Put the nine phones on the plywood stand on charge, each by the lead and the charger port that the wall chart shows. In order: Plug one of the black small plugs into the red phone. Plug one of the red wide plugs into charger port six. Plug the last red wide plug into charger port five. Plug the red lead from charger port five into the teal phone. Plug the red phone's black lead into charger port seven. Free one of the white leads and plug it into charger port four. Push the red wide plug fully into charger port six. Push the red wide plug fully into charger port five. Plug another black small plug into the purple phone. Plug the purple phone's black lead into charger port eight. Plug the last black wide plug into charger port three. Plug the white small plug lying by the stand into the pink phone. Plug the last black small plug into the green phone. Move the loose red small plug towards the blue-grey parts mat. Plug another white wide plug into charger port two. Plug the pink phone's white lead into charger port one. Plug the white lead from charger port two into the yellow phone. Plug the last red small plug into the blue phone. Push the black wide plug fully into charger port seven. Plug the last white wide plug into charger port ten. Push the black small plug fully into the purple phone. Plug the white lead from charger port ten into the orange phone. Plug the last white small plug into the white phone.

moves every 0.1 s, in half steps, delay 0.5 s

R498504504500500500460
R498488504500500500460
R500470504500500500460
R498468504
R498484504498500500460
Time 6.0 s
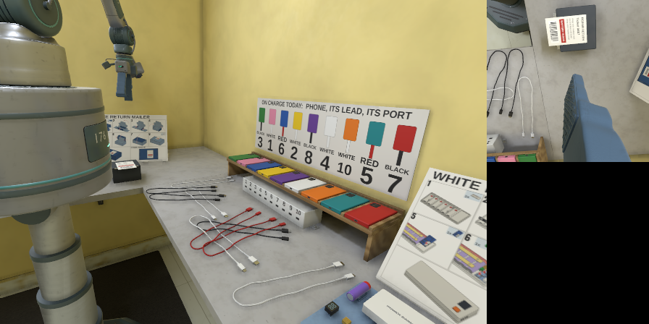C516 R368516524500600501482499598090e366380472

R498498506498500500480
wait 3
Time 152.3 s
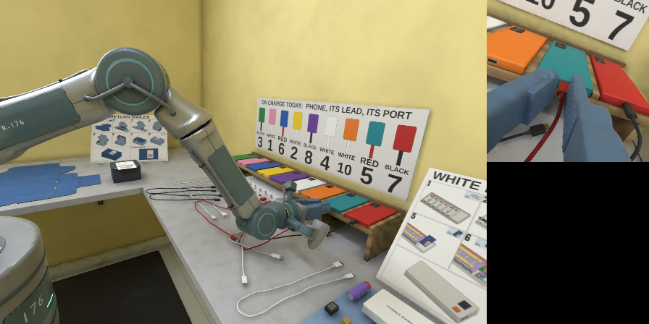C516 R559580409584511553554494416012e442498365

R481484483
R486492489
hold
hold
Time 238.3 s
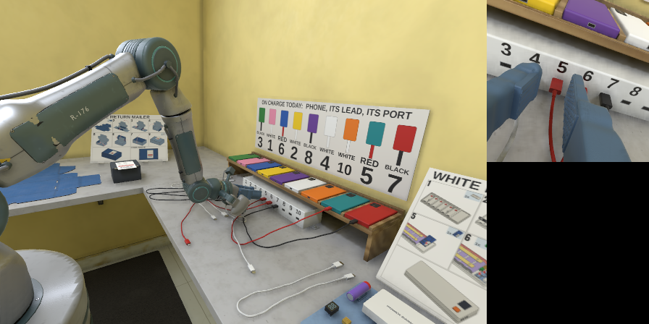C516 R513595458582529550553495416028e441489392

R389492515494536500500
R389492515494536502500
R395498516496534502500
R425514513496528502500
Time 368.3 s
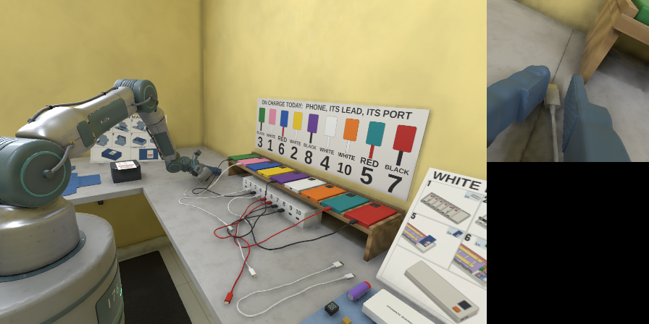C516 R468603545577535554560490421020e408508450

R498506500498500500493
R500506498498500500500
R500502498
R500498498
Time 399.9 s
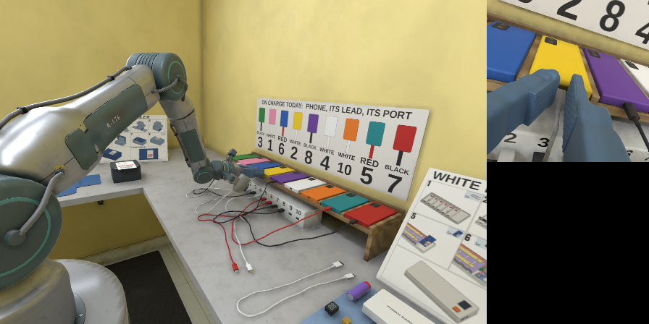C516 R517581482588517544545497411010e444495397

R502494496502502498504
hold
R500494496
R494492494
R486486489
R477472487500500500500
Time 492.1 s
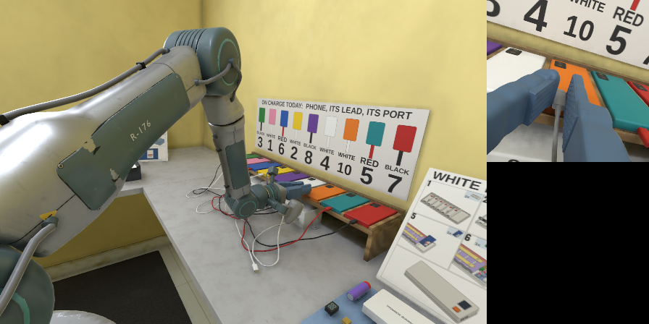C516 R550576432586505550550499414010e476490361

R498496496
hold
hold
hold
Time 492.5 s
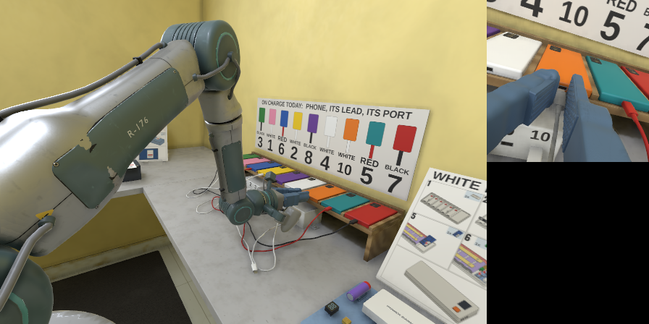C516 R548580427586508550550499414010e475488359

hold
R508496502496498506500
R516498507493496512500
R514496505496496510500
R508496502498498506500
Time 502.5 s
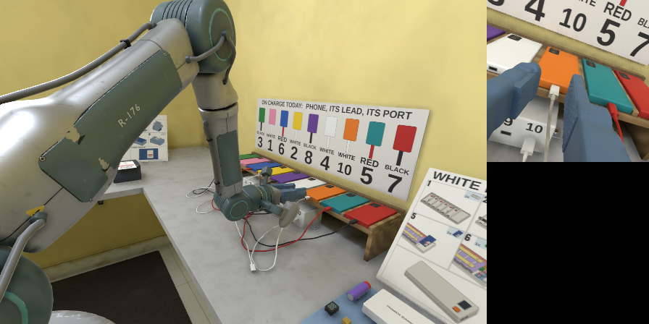C516 R544575423584510552553495415028e473481355

R468510463498532502500
R473508465498536502500
R475510467498540504500
R473508469498540504500
R471508467498540504500
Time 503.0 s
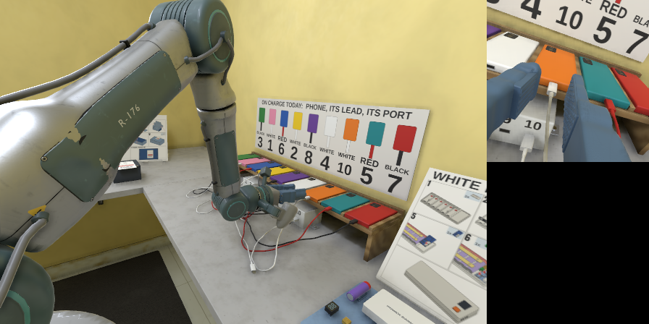C516 R542576421587511548549495413029e472481356

R471508467498540504500
R473510467498540506500
R473510467498540504500
R473508467500540504500
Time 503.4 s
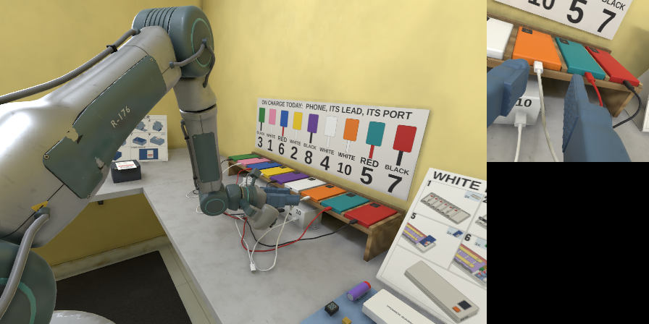C516 R537579414596514524525494403039e464483360

R471508467500540504500
R471506467500540504500
R471508467500540504500
R471508467500538504500
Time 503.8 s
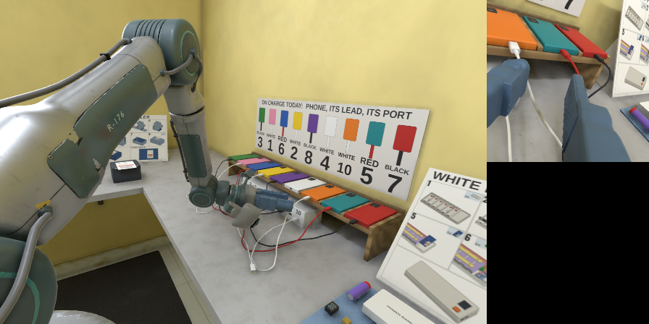C516 R532581408598517497498493400039e458486365

R471508467500538504500
R469508467502540504500
R469508469502540504500
R469508469502538504500
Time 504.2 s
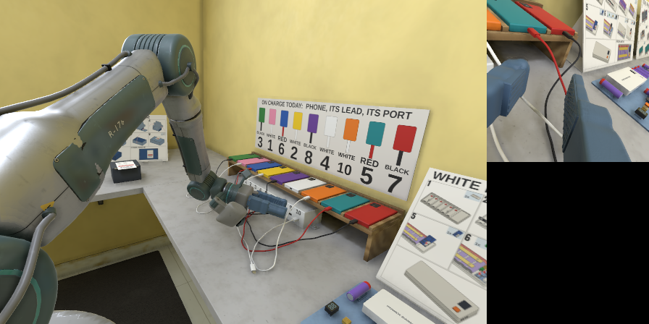C516 R526583401593520469470492405039e456491368

R469508469502538504500
R469508469502540504500
R469508471502540504500
R467510471502538504500
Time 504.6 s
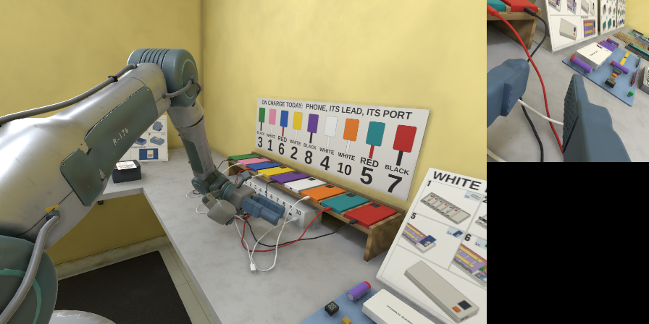C516 R520585395580523445446491417039e456497371

R467510471504538502500
R467510471504540502500
R469512471504540504500
R469514473504538504500
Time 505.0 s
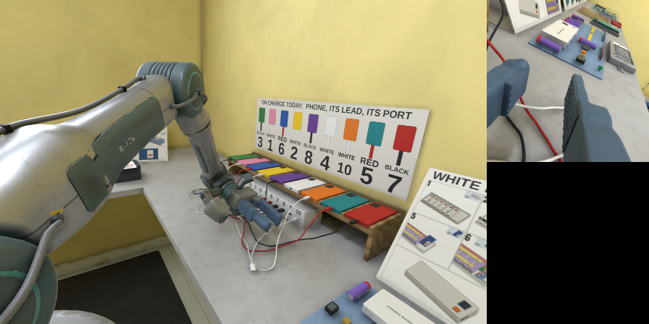C516 R514588389561526426425489435039e459502373

R469516475504538502500
R475524481502532502500
R483530485502526502500
R490520492502514500500
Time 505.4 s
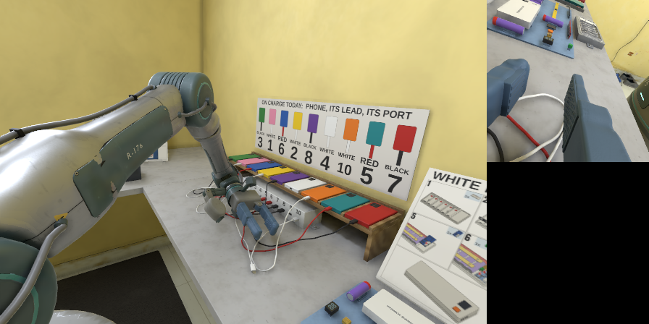C516 R507590383538529412410489457039e463506373

R494506494
hold
hold
R503512472500502500477
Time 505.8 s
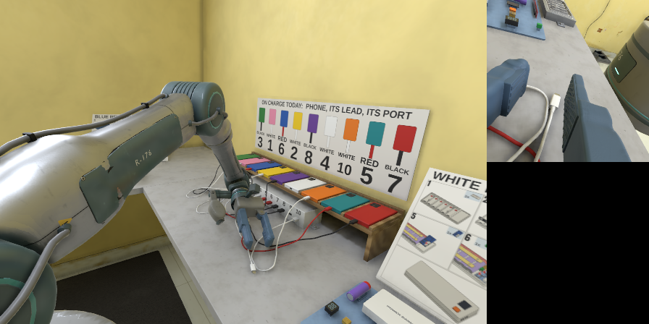C516 R502595379515531406403487480039e469510373

R504526448500504500500
R504528454
R501520482502500500486
R498512500
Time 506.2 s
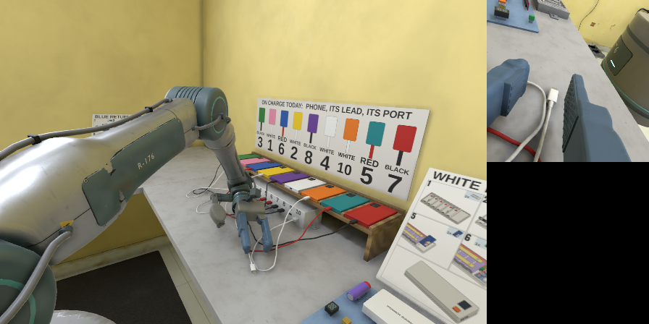C516 R501597379512532406402487484039e471513373

R498504500500500500500
R490498498
R482498495
R476496495
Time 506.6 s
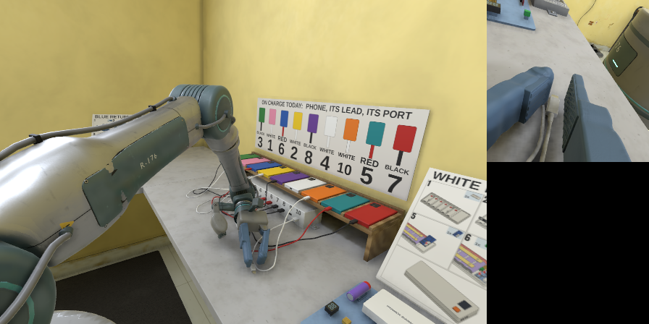C516 R502602371510532406402487486016e473512372

R476498495
R484500495
R494504498
R500506498
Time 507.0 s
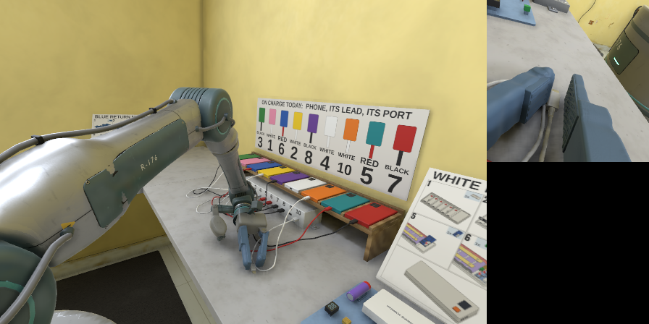C516 R501603372510532406402487486016e473513372

R498508498
R498508496
hold
R496506496
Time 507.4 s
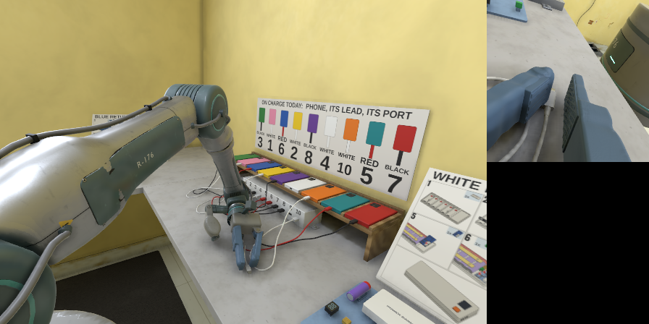C516 R498603371510532406402488485016e471512373

hold
R496504496500500502497
R506502498500494502500
R512498499500488502500
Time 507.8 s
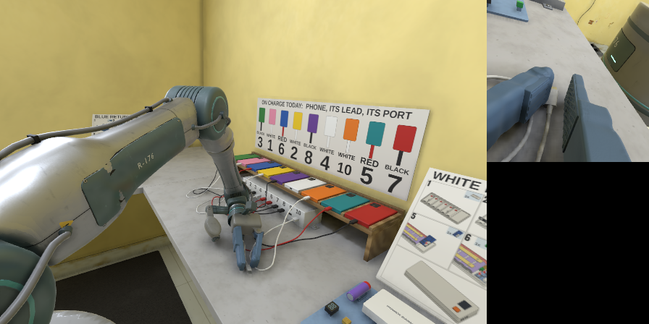C516 R498604371510532406402488485016e471512373

R512500499502490502500
R506504498
R502504498
hold
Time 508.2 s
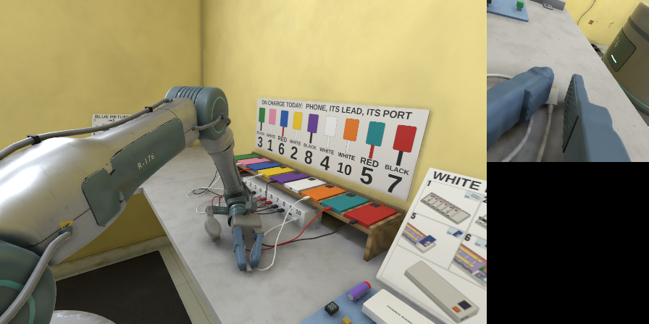C516 R498604371511531406402488485016e471513373

R500504498500498502497
hold
R500500498
R498492498
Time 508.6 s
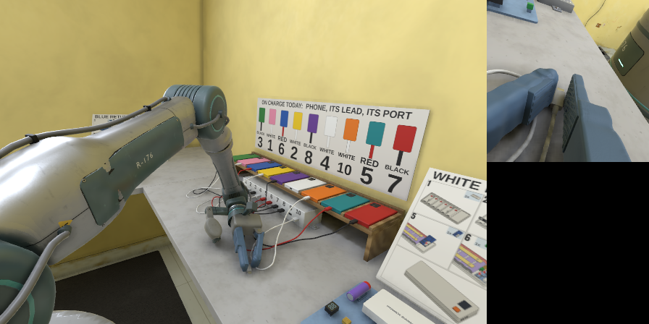C516 R500604371515532406403488480012e470512373

R498484498
R498474498500500500500
R498474498
hold
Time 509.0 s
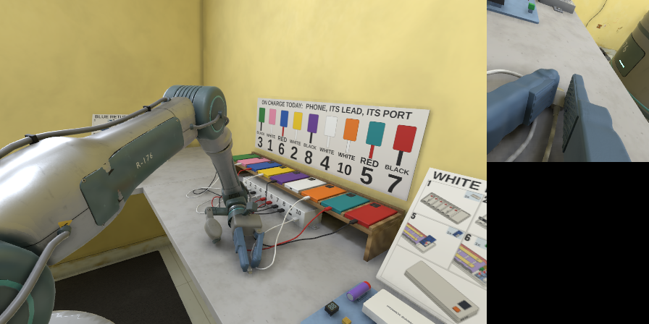C516 R500605371516532407403487479011e470512373

hold
hold
hold
R504476510500492500497
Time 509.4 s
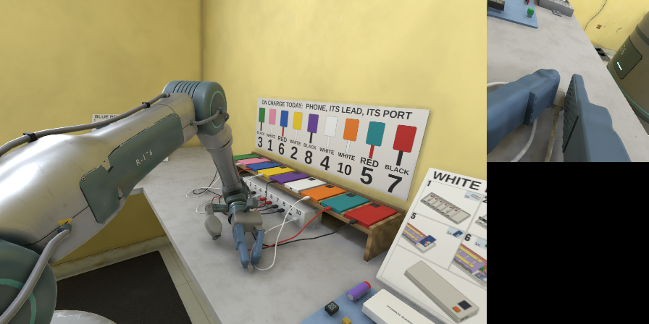C516 R500601371516532407403487479010e470510373

R509458524500482500497
R512456539500472500500
R514470545498466500497
R516480549498462500497
R518482551498462498500
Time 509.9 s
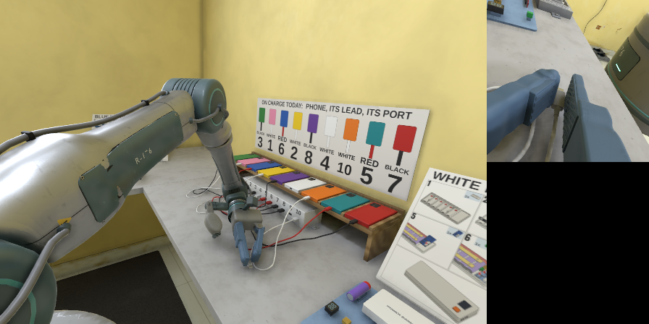C516 R500600371516532407403487479010e470509372

R518482551500462498500
R518484551500462500500
R516484553500462500500
R516484553498462500500
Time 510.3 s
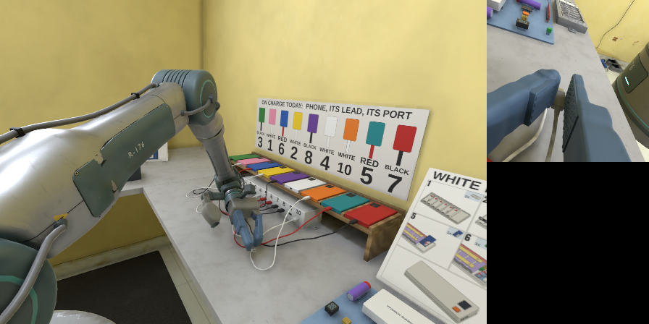C516 R503593379532532411408487463010e464505373

R516484553498460498500
R516484553500460498500
R516484553500462500500
R516484553500462500500
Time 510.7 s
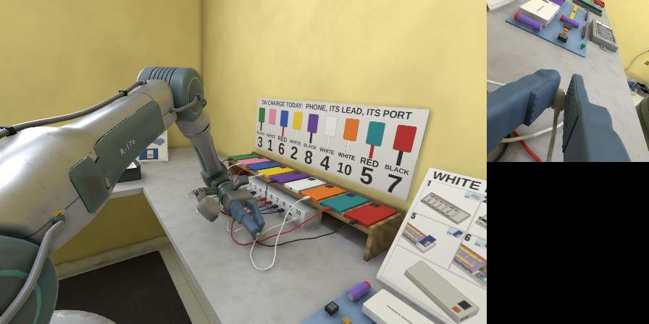C516 R507590390555531422421487440010e458504374

R514484555500462500500
R514484557500462500500
R514484555500462498500
R514484555500460498500
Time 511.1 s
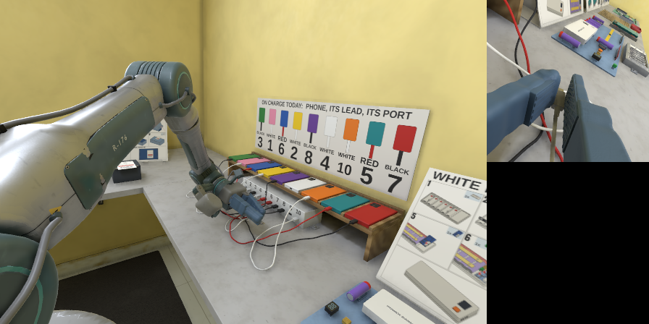C516 R510588401574530440441486421010e452501374

R512484555500460500500
R512484555500462500500
R512482555500462500500
R512484555500462498500
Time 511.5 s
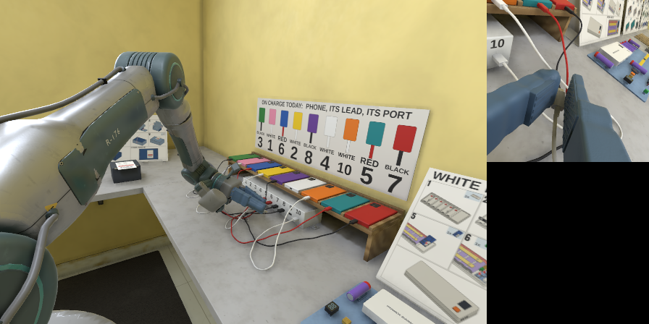C516 R513585413587530461464486408010e449498373

R512482555500460498500
R512484555500460500500
R514484555500462500500
R518484553502462500500
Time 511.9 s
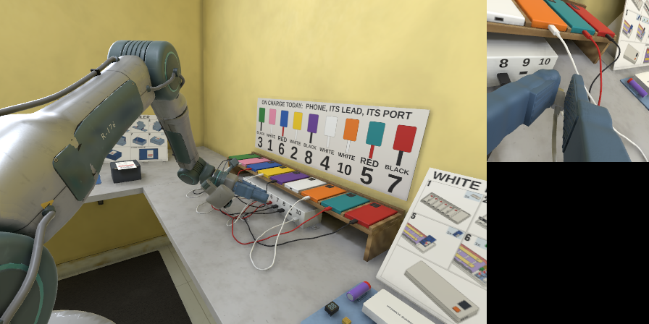C516 R516582425595529486490486402010e448493370

R522486551502462500500
R526490545500462500500
R530492539500470498500
R531494529500480498500
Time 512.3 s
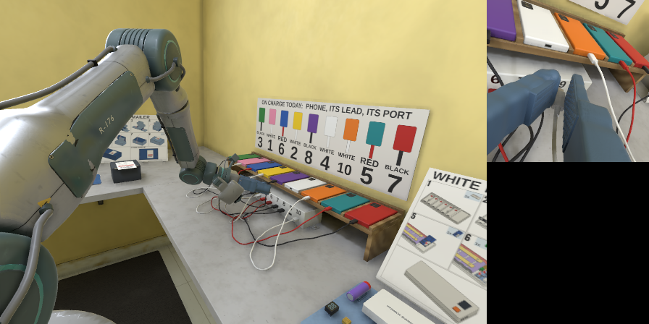C516 R519580437595528513517485403010e449489368

R519496515502488500500
R508496502
hold
R498496498
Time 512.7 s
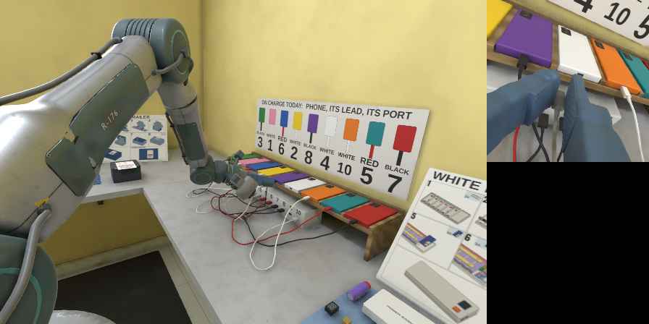C516 R523578448588528537542485411010e454486365

R502496498
R518494503508500494500
R536492508518498489500
R546492510523498485500
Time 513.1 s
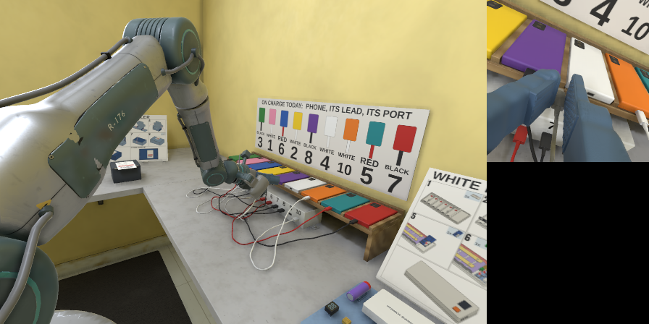C516 R528577452584528546551486415010e459486364

R546490510525498485500
R544490508525498485500
R542492506523498487500
R526498503514498491500
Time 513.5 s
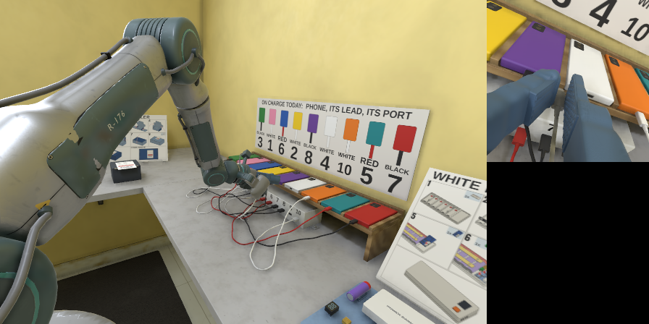C516 R529577453585526547551486415010e459487364

R508502500
R498502498
R498504498
R496510498
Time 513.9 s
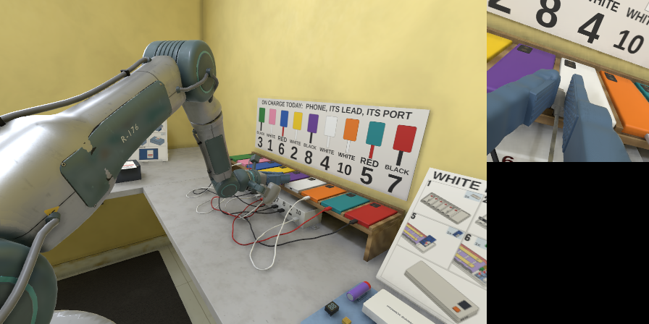C516 R539576456586509550551496414010e466495367

R496516498
hold
R496516496
hold
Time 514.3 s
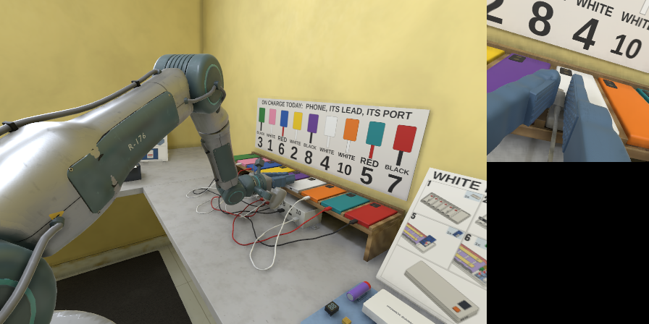C516 R542576456586502552552500414010e468499369

hold
R496514496
R496512496496500502504
hold
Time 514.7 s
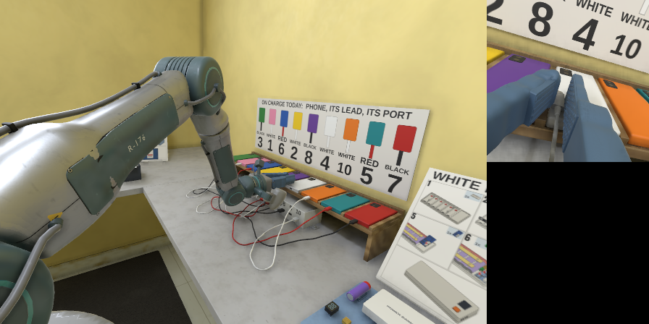C516 R542576456586501551551500414010e469500369

hold
R496506498
hold
R496506498498500502497
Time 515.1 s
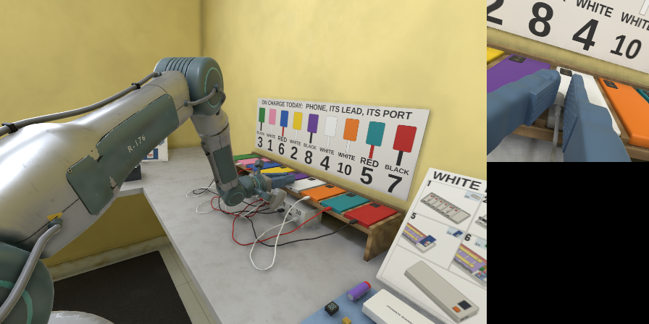C516 R542576456586501551551500414010e469500369

hold
hold
R494506496
hold
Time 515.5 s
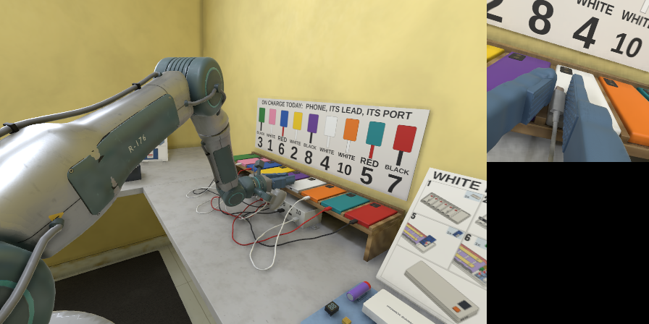C516 R542577456586502551551499414013e469500369

hold
R498506498
R500504498498500500494
R502502500
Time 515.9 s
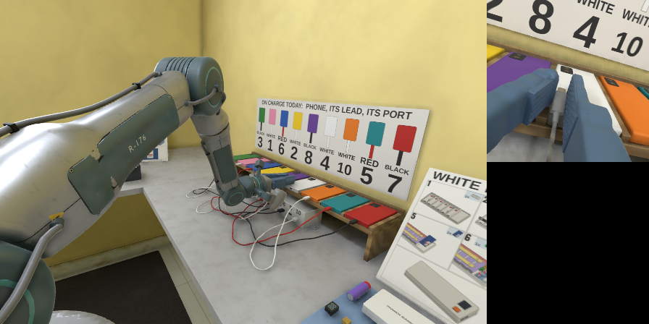C516 R542577456586502551551500414011e468500369

R500500500
R500492498
R496486494
R483486473500500502500
R466494453498500504500
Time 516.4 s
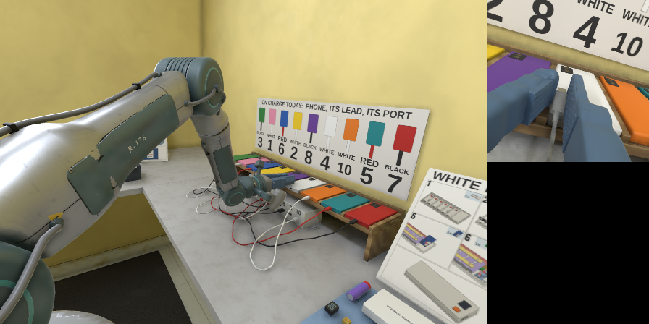C516 R542577456586502551551500414011e468500369

R464502446496500506500
R470510451496500508500
R483518465
R493520478498500502500
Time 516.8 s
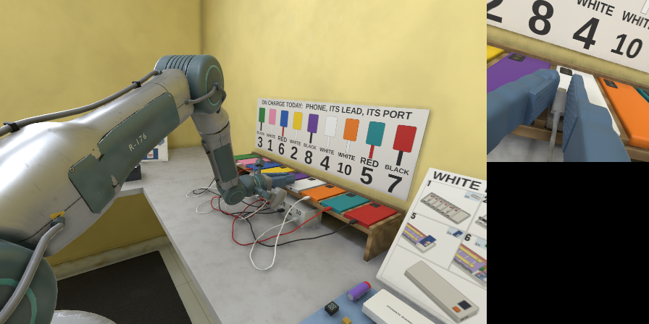C516 R542576456586503551551499414010e468499369

R498514490
hold
R498496496
hold
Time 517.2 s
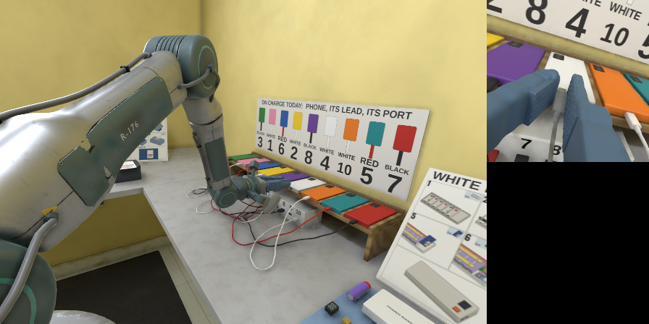C516 R536578446585508552552499415010e466492366

R496496496500502500500
R479492483500506500500
R459488468500512502500
R452488456498522502500
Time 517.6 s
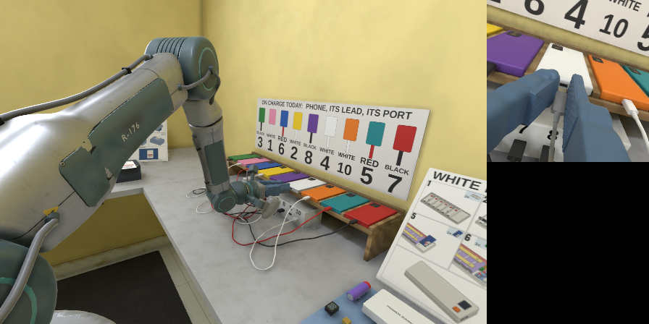C516 R536580444585509552552499415010e466492366

R456492454496532502500
R462498452496538504500
R464500450496540504500
R466502447496540504500
